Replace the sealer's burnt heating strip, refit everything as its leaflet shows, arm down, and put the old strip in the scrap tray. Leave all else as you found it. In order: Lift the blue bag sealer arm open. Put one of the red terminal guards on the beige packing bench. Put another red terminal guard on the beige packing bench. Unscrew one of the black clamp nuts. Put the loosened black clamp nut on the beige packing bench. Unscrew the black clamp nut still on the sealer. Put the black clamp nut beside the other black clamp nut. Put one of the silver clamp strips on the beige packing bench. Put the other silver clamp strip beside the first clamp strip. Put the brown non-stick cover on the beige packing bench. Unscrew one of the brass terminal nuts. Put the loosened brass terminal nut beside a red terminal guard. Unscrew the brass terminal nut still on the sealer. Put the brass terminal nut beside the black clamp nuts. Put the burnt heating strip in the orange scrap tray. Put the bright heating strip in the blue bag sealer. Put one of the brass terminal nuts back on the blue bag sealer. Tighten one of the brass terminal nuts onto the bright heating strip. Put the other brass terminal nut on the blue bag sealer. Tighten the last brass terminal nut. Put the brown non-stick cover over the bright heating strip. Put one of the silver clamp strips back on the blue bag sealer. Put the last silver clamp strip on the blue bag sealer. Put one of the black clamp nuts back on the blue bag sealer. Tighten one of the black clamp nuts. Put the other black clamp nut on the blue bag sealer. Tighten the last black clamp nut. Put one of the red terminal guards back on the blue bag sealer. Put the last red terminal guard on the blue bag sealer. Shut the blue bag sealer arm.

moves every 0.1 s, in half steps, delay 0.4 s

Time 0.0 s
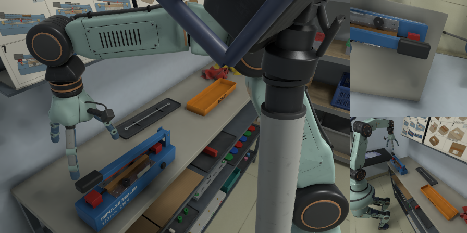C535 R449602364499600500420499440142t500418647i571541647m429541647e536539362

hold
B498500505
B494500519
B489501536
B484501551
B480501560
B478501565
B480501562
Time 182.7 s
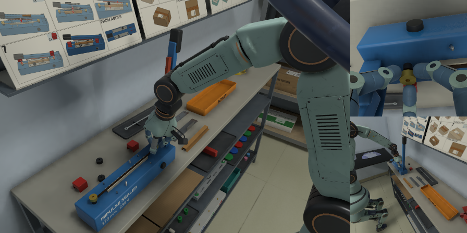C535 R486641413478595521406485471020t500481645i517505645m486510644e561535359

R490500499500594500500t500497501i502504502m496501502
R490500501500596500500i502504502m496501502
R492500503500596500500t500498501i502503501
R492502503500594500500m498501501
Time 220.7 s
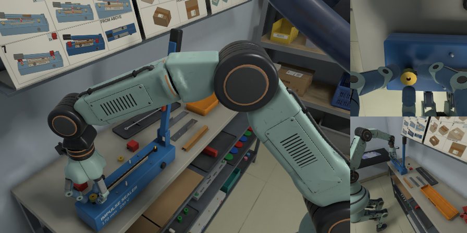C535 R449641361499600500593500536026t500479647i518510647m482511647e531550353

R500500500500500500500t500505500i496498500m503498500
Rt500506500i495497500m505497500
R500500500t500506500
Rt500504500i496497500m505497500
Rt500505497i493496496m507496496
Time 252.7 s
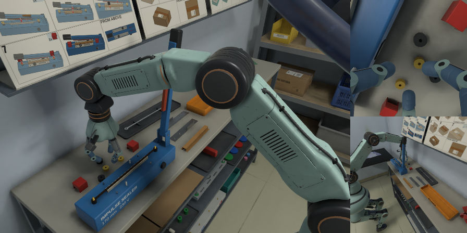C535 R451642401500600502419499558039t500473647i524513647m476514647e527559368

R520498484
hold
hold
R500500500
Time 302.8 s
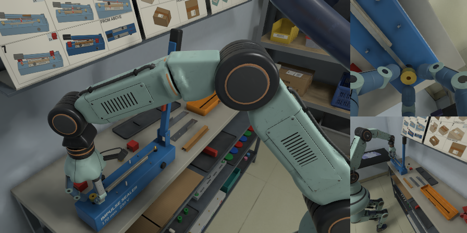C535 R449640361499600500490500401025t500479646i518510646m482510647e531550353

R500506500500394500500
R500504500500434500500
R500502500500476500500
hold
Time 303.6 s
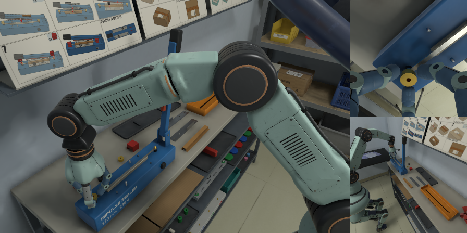C535 R449641361500600500596500472025t500479646i518510646m482510647e531551353

Rt500505500i495497500m501500500
Rt500506497i494497497m507496496
Rt500509495i489494494m512493493
R500500500500508500500t500512493i486492491m517490490
R500498500500548502500
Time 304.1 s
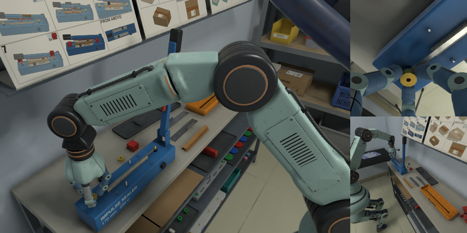C535 R449641361500600500596500471019t500483647i515508647m485508647e531551353

R500498500500590502500
R500498500500610500500i485492491
R500498500500614500500t500513493i482491489m518490489
R500498500500614500500t500515492i480490487m519489487
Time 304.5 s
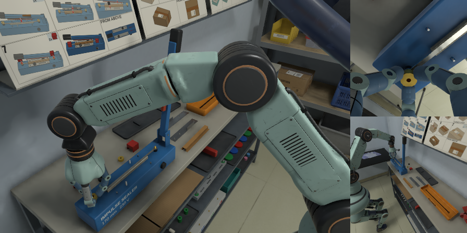C535 R449641361500600500594500465015t500485646i514507646m487508646e531551353

R500498500500614500500t500516492i479490487m520488487
R500498500500614500500
R500498500500616500500
R500498500500614500500
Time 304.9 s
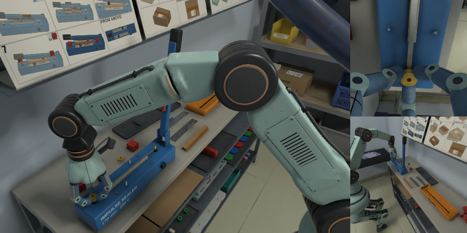C535 R449641361499600500538500408014t500485646i514507646m487507646e531551353

R500498500500614500500
R500498500500614500500
R500498500500614500500
R500498500500614500500
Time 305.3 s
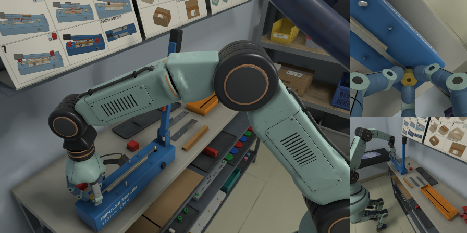C535 R449641361499600500454500411014t500485646i514507646m487507646e531551353

R500498498500616500500
R500498498500614500500
R500498500500614502500
R498498500500614502500
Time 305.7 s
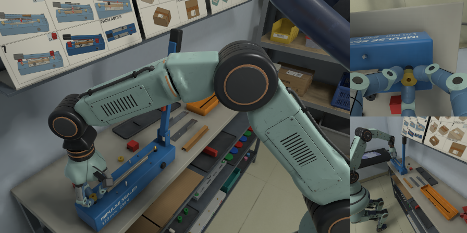C535 R449641361499600501403499477014t500485646i514507646m487507646e531551353

R498498500500614500500
R498498500500614500500
R498498500500616500500m521490488
R498498500500616500500
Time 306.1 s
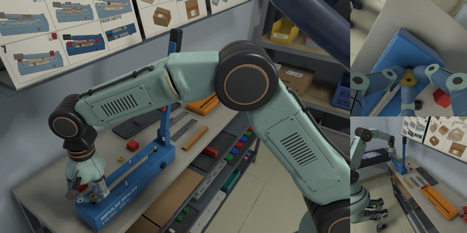C535 R449641361499600501419499559014t500485646i513507646m487507646e531551353

R498498500500614500500
R498498500502614500500
R500498502502616500500
R500498502500614502500
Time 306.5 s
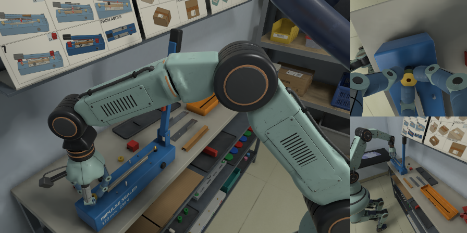C535 R449641361500600500493500600014t500485646i513507646m487507646e531551353

R500498502500608502500
R500498502500568500500
hold
hold
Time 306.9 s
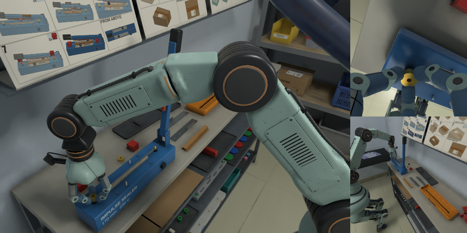C535 R449641361500600500571500570014t500485646i513508646m487507646e531551353

R500498502500500500500
hold
Rt500511494i485491490m517492490
Rt500504498i495497497m506497497
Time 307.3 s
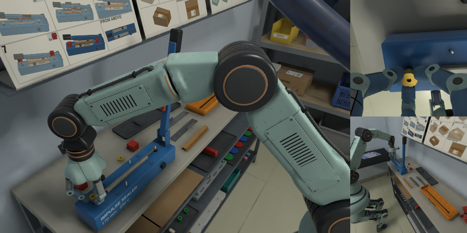C535 R449641361500600500593500536014t500485646i513508646m487507646e531551353

Rt500499500i501501500m499500500
Rt500497500i502502500m497502500
Rt500496500i503502500m497502500
R500500500
hold
Rm499501500
R500500500500492500500t500499500
R500496500500452500500i501500500
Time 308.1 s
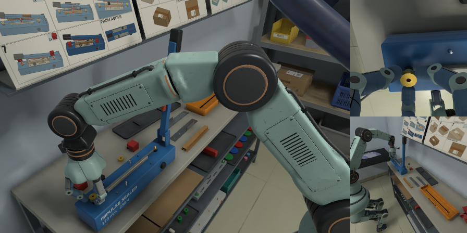C535 R449641361500600500593500536021t500481646i516509646m483509647e531551354

R500494500500408500500
R500496500500390500500t500499500
R500498500500386500500
R500500500500386500500
R500500500500386500500
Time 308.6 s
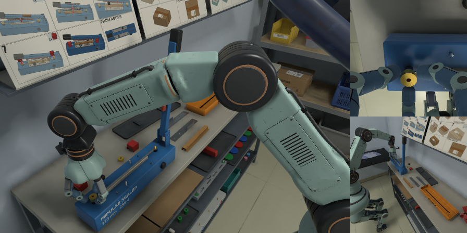C535 R449640361500600500586500550024t500480646i517510646m482510647e531551353

R500500500500386500500
R500500500500384500500
R500500500500386500500
R500500500500386500500
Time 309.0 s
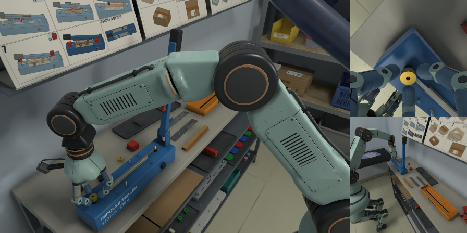C535 R449640361500600500520500598025t500479646i518510646m482510647e531551353

R500500500500386500500
R500500500500384500500
R500500500500386500500
R500500500500386498500
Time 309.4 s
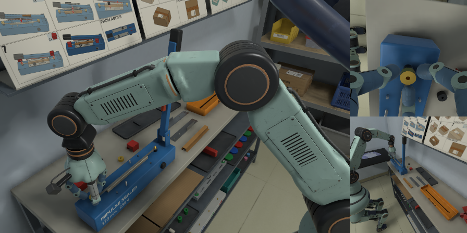C535 R449640361499600501438499578025t500479646i518510646m482510647e531550353

R500500500500386498500
R500500500500384500500
R500500500500386500500
R500500500500386500500
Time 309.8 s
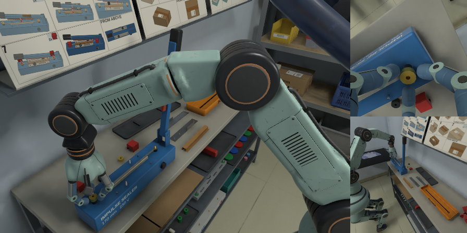C535 R449640361498600500400498503025t500479646i518510646m482510647e532550353

R500500500500386500500
R500500500500386500500
R500500500500384500500
R500500500500386500500
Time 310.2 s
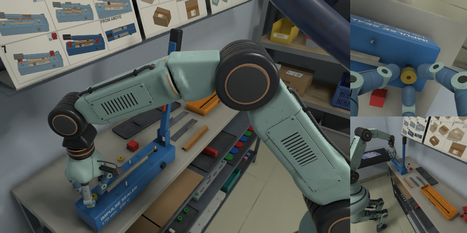C535 R449640361499600500432499426025t500479646i518510646m482510647e531550353

R500500500500386500500
R500500500500386500500
R500504500500386500500
R500506500500392500500
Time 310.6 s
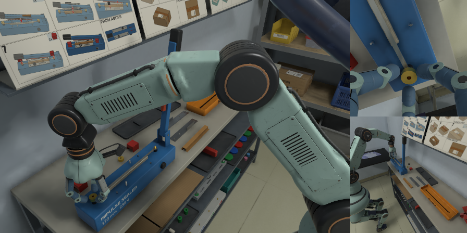C535 R449640361499600500512500401025t500479646i518510646m482510647e531550353

R500504500500434500500
R500502500500478500500
hold
R500500500500500500500
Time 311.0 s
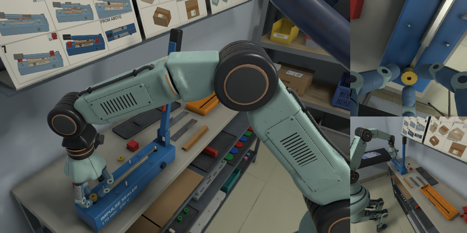C535 R449640361500600500584500445025t500479646i518510646m482510647e531551353

hold
Rt500504500i496498500m505497499
hold
Rt500504500m505497500
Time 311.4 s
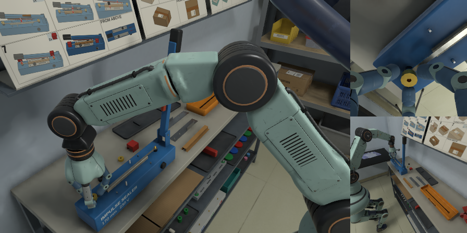C535 R449641361500600500596500472025t500479646i518510646m482510647e531551353

Rt500504500i496498500m499500500
R500500500t500501500i499500500m501499499
Rt500506497i492495496m509495495
Rt500510494i486492491m517491491
Rt500511494i485491491
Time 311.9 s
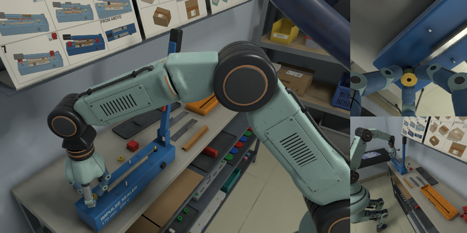C535 R449641361500600500596500472018t500483646i515509647m485509647e531551353

R500500500500508500500i486492492
R500500500500548500500t500509496m514492492
R500498500500590500500
R500498502500610500500t500510495i484492491m515491491
R500500502500616500500t500512494i482492490m517490490
R500500500502616500500t500514493i480490488m519488488
